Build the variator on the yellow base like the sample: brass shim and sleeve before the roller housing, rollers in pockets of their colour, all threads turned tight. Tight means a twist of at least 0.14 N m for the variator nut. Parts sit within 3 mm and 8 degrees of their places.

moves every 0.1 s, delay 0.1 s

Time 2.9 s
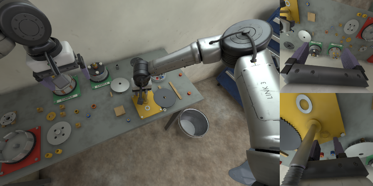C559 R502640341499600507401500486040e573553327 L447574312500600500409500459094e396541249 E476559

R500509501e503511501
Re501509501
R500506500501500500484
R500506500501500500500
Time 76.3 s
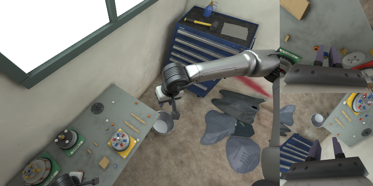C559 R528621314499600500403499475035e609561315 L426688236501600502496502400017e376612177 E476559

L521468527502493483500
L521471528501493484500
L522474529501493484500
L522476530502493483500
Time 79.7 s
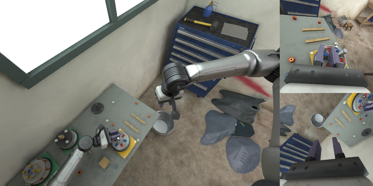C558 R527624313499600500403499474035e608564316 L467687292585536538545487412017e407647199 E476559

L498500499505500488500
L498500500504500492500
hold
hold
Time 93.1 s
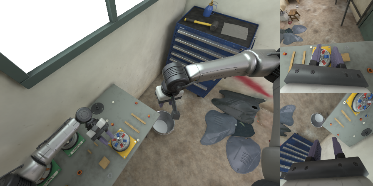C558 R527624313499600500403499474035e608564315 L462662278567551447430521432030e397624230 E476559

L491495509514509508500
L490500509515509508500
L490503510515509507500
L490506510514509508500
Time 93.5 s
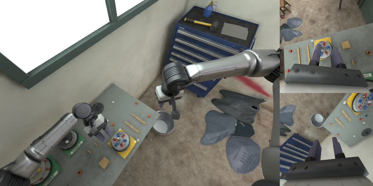C558 R527624313499600500403499474035e608564315 L457660282553570452419525447030e395618233 E476559

L491508510514509508500
L491511511515509508500
L490513511515509508500
L490515510515509507500
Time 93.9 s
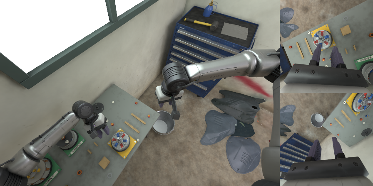C558 R527624313499600500403499474035e608564315 L453664287537585463410524465030e394615235 E476559

L490516510514509507500
L490518511514509508500e499497500
L491520512515509508500e499498500
L491523511515509508500
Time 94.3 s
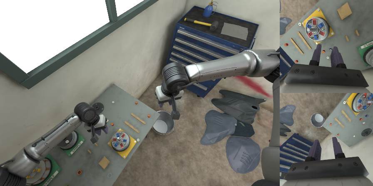C558 R527624313499600500403499474035e608564316 L449672292523595478403519483030e393615235 E476559

L490526510515509508500
L491529511515509508500
L492533511515508508500
L493537509514508507500
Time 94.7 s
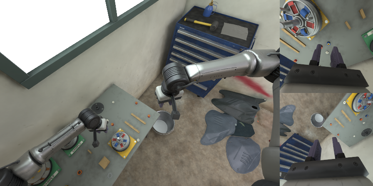C558 R527624313499600500403499474035e608564316 L444684297509600498400509500030e394617233 E476559

L493539507512507506500
L496532504508505504500
L499520502504502502500
L499509502502501501500
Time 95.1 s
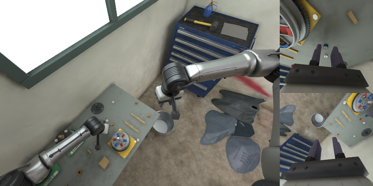C558 R527624313499600500403499474035e608564316 L442698299502599513400500510030e397623231 E476559

L500503500
hold
hold
L500509500500499500500e502501502
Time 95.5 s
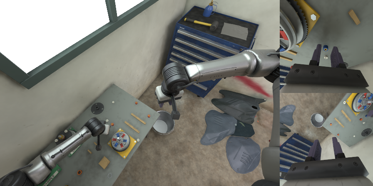C558 R527624313499600500403499474035e608564316 L442700299501599514401500510030e398624231 E476559

L500518499
L500518499
L500513499
L500506500
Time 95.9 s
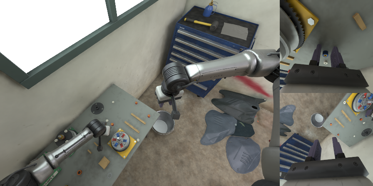C558 R527624313499600500403499474035e608564316 L442706299501599514400500510030e400626231 E476559

L500502500
hold
L500500500500500500485
hold
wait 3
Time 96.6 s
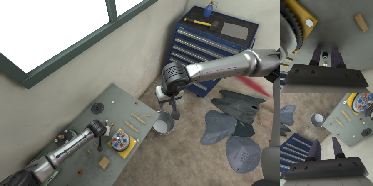C558 R527624313499600500403499474035e608564316 L442707299501599514400500510030e400627231 E476559

hold
hold
hold
L500490500
L500478500
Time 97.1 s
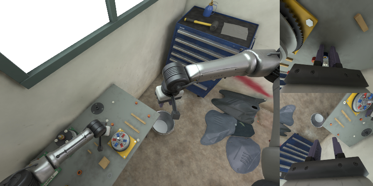C558 R527624313499600500403499474035e608564316 L442707299501599514400500510017e400627231 E476559

L499469501
L499465501
L500472500
L500483500
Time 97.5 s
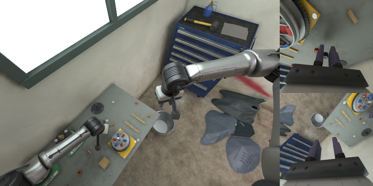C558 R527624313499600500403499474035e608564315 L442695299501599514400500510017e396622231 E476559

L501492500
hold
L500500500
hold
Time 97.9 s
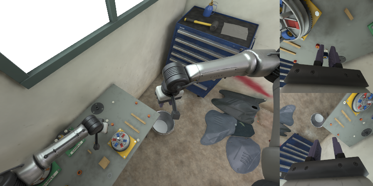C558 R527624313499600500403499474035e608564315 L442690299501599514400500509017e394620231 E476559

L500500500e499496501
R500495500e499497501 L500496500e499492501
R500488500e499489500 L500488500e500487500
R500481500e500481500 L500480500e499481500
R500475501e500478500 L500475500e498478500
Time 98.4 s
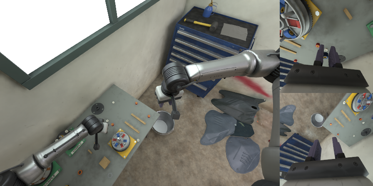C559 R528619314499600500403499475035e609560315 L443686300501599514401500511017e394615233 E476559

R500475501e500479500 L500475500e498478500
R500479500e500480500 L500480500e500480500
R500481499e499481500 L500482500e500481500
R500483500e499482501 L500483500e500482499
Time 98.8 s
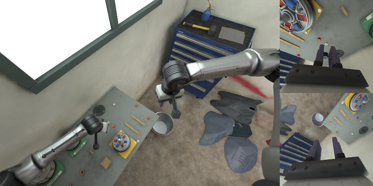C559 R526618311499600500403499475035e607560312 L441684298501599514401500510017e392615230 E476559

R500484500e499482501 L500483500e501482499
R500488500e499484501 L500488500e502483499
L500495500
hold
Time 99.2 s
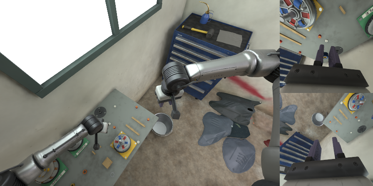C559 R528621306499600500403500474035e609561307 L444687292501599514401500510017e395616225 E476559

hold
R500498500
hold
L500499500
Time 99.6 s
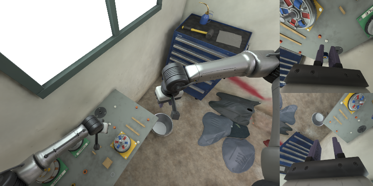C559 R526622313499600500403499475035e607563314 L441689300501599514401500511017e392617232 E476559

B500500494
B499500483
B499500471
B499499461
